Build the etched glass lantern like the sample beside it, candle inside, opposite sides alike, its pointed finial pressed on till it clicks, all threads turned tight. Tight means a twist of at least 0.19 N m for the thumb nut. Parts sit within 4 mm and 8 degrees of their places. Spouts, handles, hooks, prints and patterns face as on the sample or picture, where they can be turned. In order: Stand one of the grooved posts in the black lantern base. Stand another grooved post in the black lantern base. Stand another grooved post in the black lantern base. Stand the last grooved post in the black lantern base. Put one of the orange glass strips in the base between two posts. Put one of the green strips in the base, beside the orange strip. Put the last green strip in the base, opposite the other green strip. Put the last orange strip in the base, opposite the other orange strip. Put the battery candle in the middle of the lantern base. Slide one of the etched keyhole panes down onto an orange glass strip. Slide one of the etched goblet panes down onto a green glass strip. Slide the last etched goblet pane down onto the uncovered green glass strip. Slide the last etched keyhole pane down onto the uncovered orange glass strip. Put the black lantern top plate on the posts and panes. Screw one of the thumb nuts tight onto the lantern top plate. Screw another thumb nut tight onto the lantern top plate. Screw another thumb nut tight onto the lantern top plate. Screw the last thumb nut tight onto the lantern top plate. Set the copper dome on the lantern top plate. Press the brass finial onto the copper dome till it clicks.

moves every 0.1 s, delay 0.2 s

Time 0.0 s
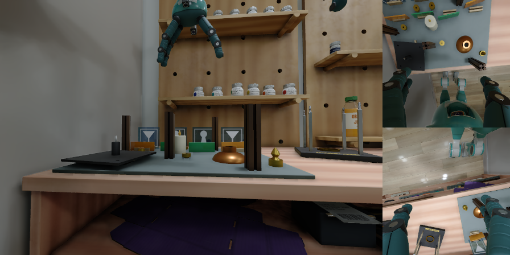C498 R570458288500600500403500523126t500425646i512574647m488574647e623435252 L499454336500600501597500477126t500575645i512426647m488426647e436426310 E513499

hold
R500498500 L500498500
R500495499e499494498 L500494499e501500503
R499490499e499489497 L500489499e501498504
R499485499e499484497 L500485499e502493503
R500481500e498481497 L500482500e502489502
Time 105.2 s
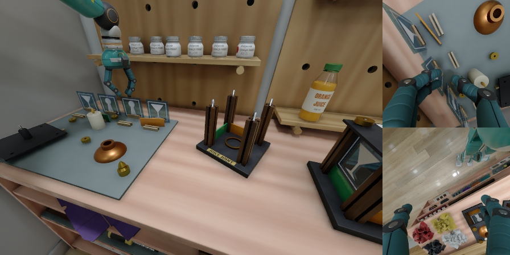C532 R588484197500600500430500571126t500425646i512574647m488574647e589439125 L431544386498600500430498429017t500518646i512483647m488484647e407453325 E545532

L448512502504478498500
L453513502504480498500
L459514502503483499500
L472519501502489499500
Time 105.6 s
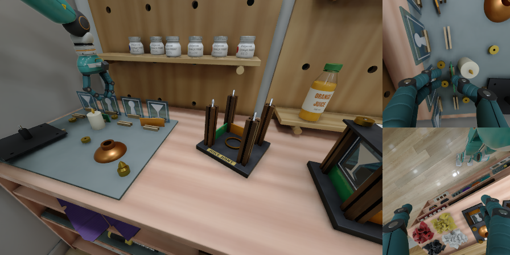C532 R588484197500600500430500571126t500425646i512574647m488574647e589439125 L407549388502600505460506408017t500518646i512483647m488484647e399453321 E545532

L484522500501493500500
L493520500
L497515500500499500500
L499508500
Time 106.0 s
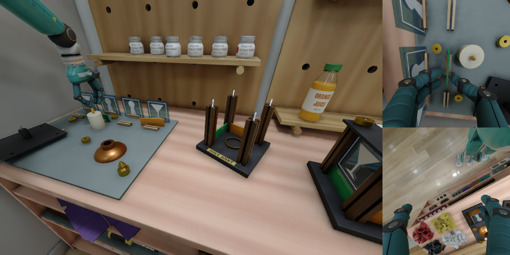C532 R588484198500600500430500571126t500425646i512574647m488574647e589439125 L399558388502600507472507404017t500518646i512483647m488484647e400458322 E545532

L500503500
hold
hold
hold
L501505500
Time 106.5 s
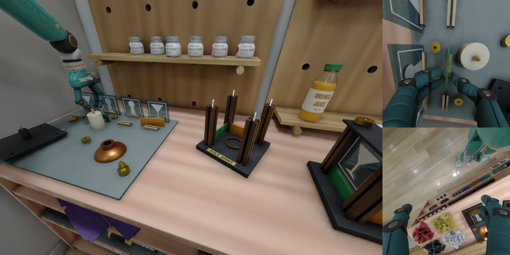C532 R588484198500600500430500571126t500425646i512574647m488574647e589439125 L398560388502600507472507404017t500518646i512483647m488484647e401459323 E545532

L501510500
L501514500
L501516500501501500500
L501515500
L500511500500500500500
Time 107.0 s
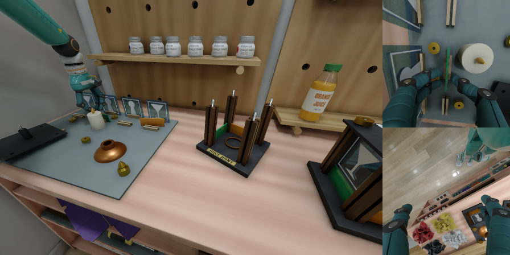C532 R588484198500600500430500571126t500425646i512574647m488574647e589439125 L399564388502600507472507404017t500518646i512483647m488484647e402463324 E545532

L500506500
L500502500
hold
Lt500495500i500505500m500505500
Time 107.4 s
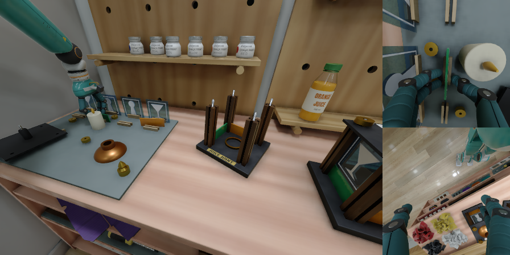C532 R588484198500600500430500571126t500425646i512574647m488574647e589439125 L399568388502600507471508404017t500518646i512483647m488484647e403465325 E545532

Li500506500
Lt500495500i500506500m500506500
Lt500495500i500506500m500506500
Lt500495500i500506500m500506500
Lt500495500i500506500m500506500
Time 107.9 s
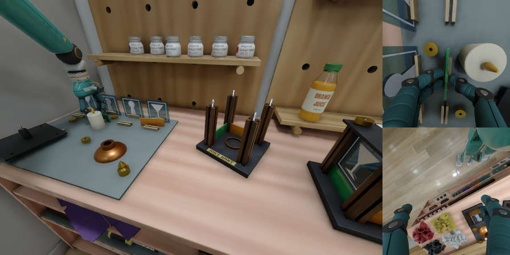C532 R588484198500600500430500571126t500425646i512574647m488574647e589439125 L399569388502600507471508404007t500513646i512489647m488489647e403465325 E545532

Lt500497499i500503499m500503499
Lt500491495i500507496m500506496
Lt500486492i500511494m500511494
Lt500484492i500512494m500512494
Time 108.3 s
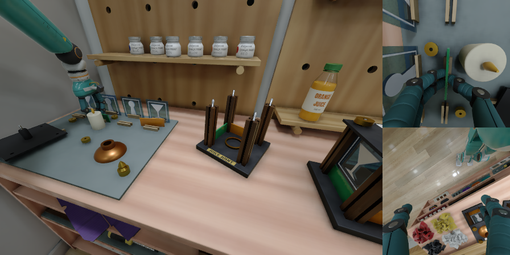C532 R588484197500600500430500571126t500425646i512574647m488574647e589439125 L399568388502600507471508404001t500510646i512492648m488492647e403465325 E545532

Li500512494
L500499500
L500494500
L500486500
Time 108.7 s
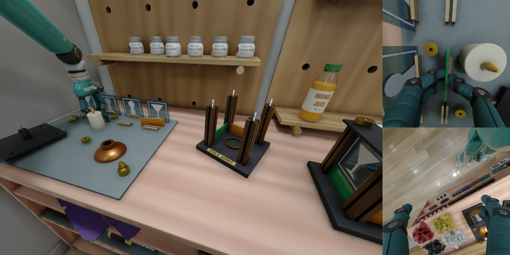C532 R588484197500600500430500571126t500425646i512574647m488574647e589439125 L399569388502600507471508404000t500509645i512493647m488493646e403465325 E545532

L503473499500503500500
L508463497500508500500
L517458494500517500500
L526459491500526499500
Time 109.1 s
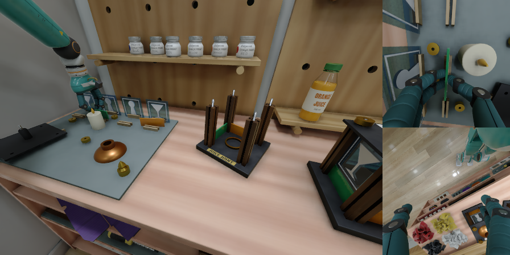C532 R590485198500600500429500571126t500425646i512574647m488574647e592439125 L402561387502600507469508405000t500509645i512493646m488493646e402457321 E545532

L533466488499533499500
L537473486499538500500
L540477485499540500500
L540479485499540500500
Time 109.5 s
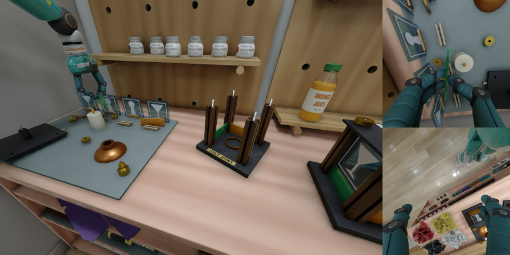C532 R588484197500600500430500571126t500425646i512574647m488574647e589439125 L409546384505600506439508421000t500509645i512493646m488493646e395450317 E545532

L540480485500540499500
L540481485500540499500
L540482486499540500500
L540484486499540500500
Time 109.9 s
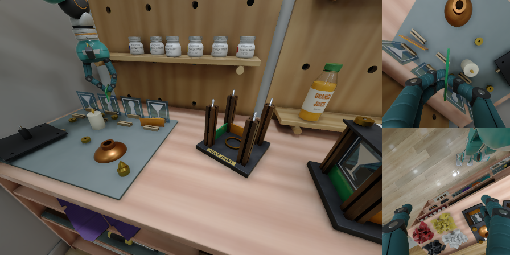C532 R588484198500600499430500571126t500425646i512574647m488574647e589439125 L428535377507600502403508477000t500509645i512493646m488493646e394447314 E545532

L540485485499540500500
L540486485500540500500
L541487485499540499500e515499510
L540488485499540499500
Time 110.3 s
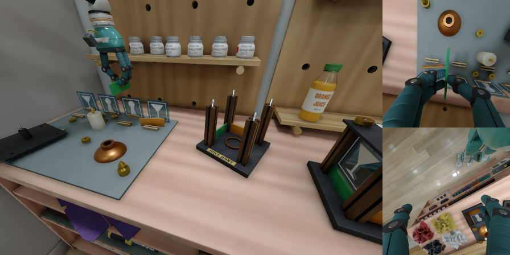C532 R588484198500600499430500571126t500425646i512574647m488574647e589439125 L445528371506600497407507535000t500509645i512493646m488493646e398447318 E545532

L540488486500540499500
L539492485499540500500
L540491486500540500500
L540492485500540500500
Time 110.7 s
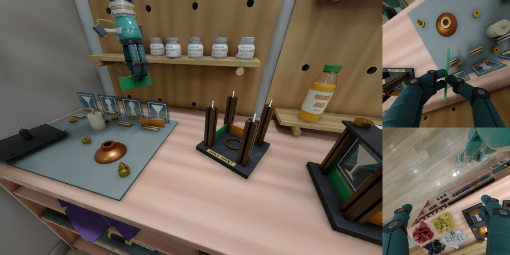C532 R588485198500600499430500571126t500425646i512574647m488574647e589439125 L463524364504600494443507582000t500509645i512493646m488493646e405448323 E545532

L540493485500540500500e528498513
L540494485499540500500
L540495485499540499500
L540496485500540499500
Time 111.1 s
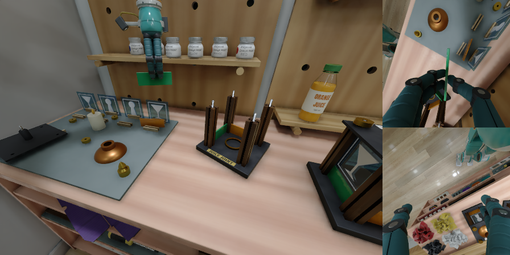C532 R588485198500600500430500571126t500425646i512574647m488574647e589439125 L478521359500600493491507599000t500509645i512493646m488493646e414448327 E545532

L540498485500540500500
L540499485500540500500
L540500485500540499500
L540501485500540499500
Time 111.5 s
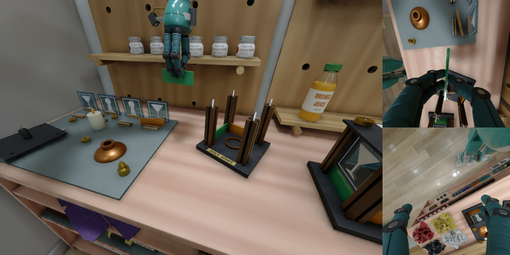C532 R587484197500600500430500571126t500425646i512574647m488574647e589439125 L497519351495600494555508583000t500509645i512493646m488493646e432449333 E545532

L539502485500540499500e538502503
L539503484500540500500
L540504485500540500500
L540506484500540499500
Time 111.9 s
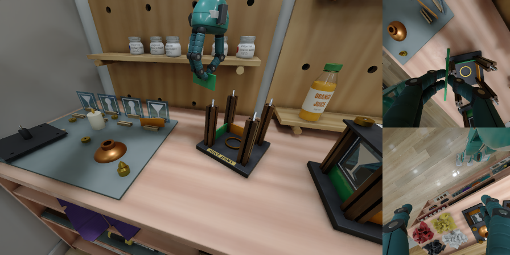C532 R588484198500600500430500571126t500425646i512574647m488574647e589439125 L514519345493600498592508538000t500509645i512493646m488493646e448450335 E545532

L540506484500540499500
L539506485500540499500
L538506486500539499500
L535507487500536499500
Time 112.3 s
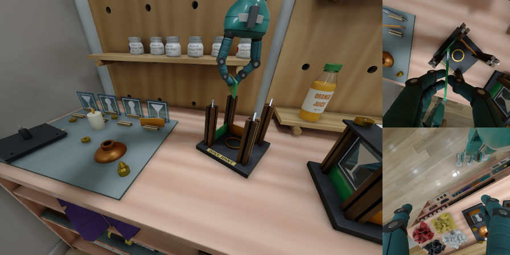C532 R587485198500600499430500571126t500425646i512574647m488574647e589439125 L531521338492600502598508480000t500509645i512493646m488493646e464454333 E545532

L527508489500529500500
L519509492500520500500
L510510496500511499500
L503511499
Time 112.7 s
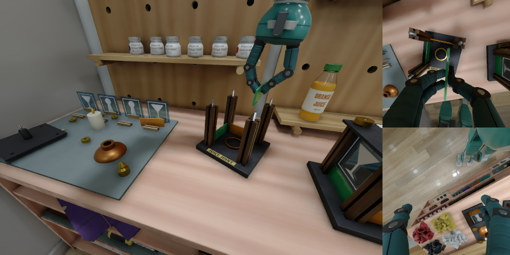C532 R588485198500600500430500571126t500425646i512574647m488574647e589439125 L545524333494600505577508437000t500509645i512493646m488493646e475458330 E545532

L500507500
hold
L500500500
hold
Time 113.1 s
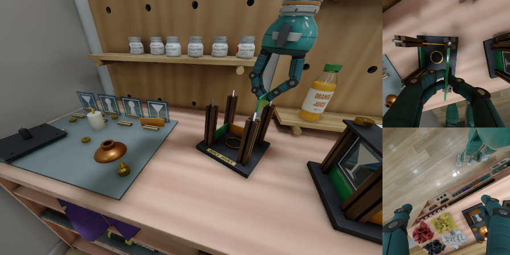C532 R587485198500600500430500571126t500425646i512574647m488574647e589439125 L546528333495600506573507432000t500509645i512493646m488493646e475459330 E545532

hold
L500503500500500501500
L500506500
L500507499500500501500
L500505500500500501500
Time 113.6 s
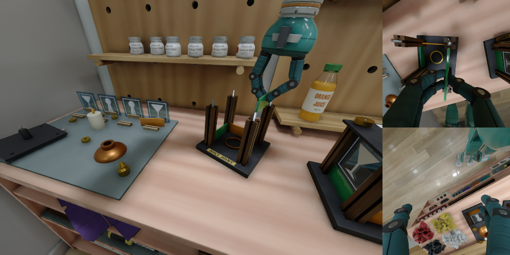C532 R588485197500600500430500571126t500425646i512574647m488574647e589439125 L546529333495600506573508432000t500509645i512493646m488493646e476460330 E545532

hold
hold
hold
L501502499
L501504499
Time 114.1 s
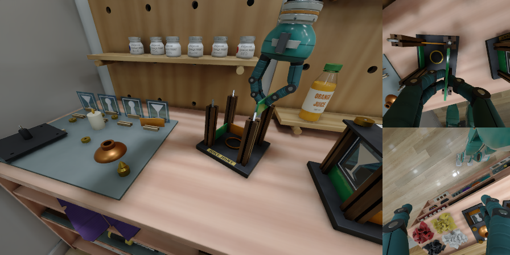C532 R588485197500600500430500571126t500425646i512574647m488574647e589439125 L546531333493600506573509432000t500509645i512493646m488493646e477461330 E545532

L500507500
L500507500
hold
hold
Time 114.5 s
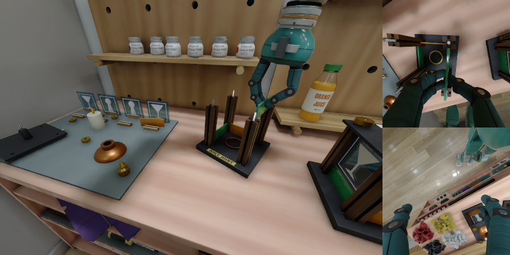C532 R588485198500600500430500571126t500425646i512574647m488574647e589439125 L547533333494600506573509432000t500509645i512493646m488493646e477462330 E545532

hold
hold
hold
hold
hold
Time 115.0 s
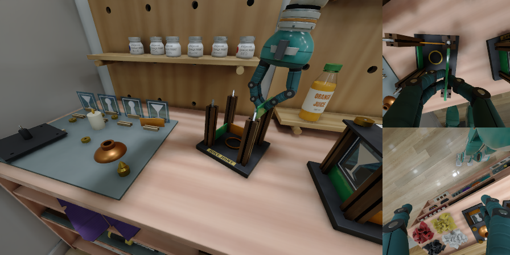C532 R588485198500600500430500571126t500425646i512574647m488574647e589439125 L547533333494600506573509432000t500509645i512493646m488493646e477462330 E545532

L500506500
L500513500499500499500t500488495i500510496m500510496e500504500
L499520500497500497500t500490496i500508497m500508497e496508502
L499524501495500495500t500492496i500507497m500507497
L498527502492500492500t500492496i500506497m500506497
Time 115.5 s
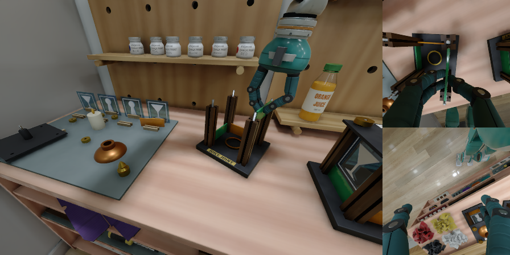C532 R588485197500600500430500571126t500425646i512574647m488574647e589439125 L547538333495600504573506432000t500509645i512493647m488493646e476464330 E545532

L498527502490500489500t500493497i500506498
L498526502489500488500t500494497i500505498m500505498
L498526501489500488500
L498526502491499490500
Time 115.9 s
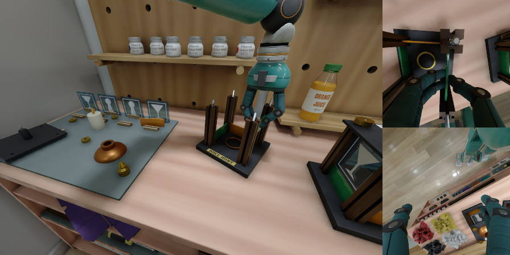C532 R587485198500600500430500571126t500425646i512574647m488574647e589439125 L546550333509599490572487432000t500510645i512493647m488493646e469473333 E545532

L498526502494499492500t500494498m500504499
L499524500496500496500i500504499
L500522500
L501517500
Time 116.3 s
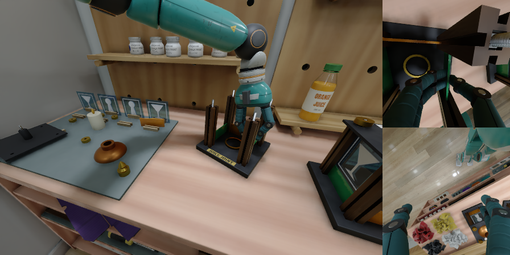C532 R588485197500600500430500571126t500425646i512574647m488574647e589439125 L546561333520596481570472435001t500511646i512493647m488493646e464482333 E545532

L500511500t500493497m500503499
L500505499
hold
L500500500
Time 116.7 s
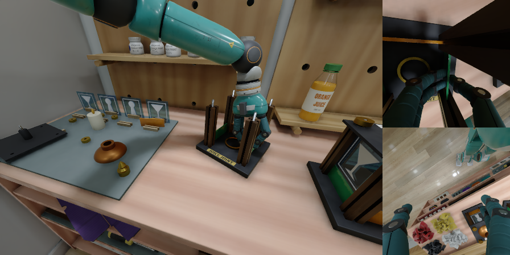C532 R587485197500600500430500571126t500425646i512574647m488574647e589439125 L546566333520596480570472435001t500511646i512493647m488493647e465485332 E545532

L500500500
Lt500495498i500503499
Lt500498500i500501500m500501500
Lt500501500i500499500m500499500
Lt500502500i500498500m500498500
Lt500503500i500496500m500496500
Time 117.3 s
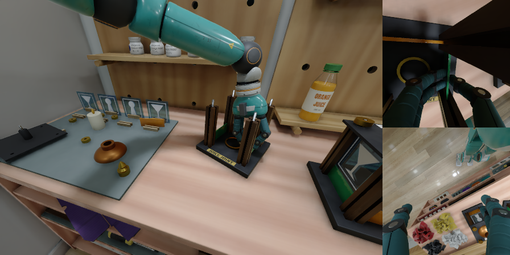C532 R588485198500600500430500571126t500425646i512574647m488574647e589439125 L546566333520596480570472435002t500512647i512492647m488492647e465485332 E545532

Lt500504500i500495500m500495500
Lt500504499i500494500m500494500
hold
Lt500501499
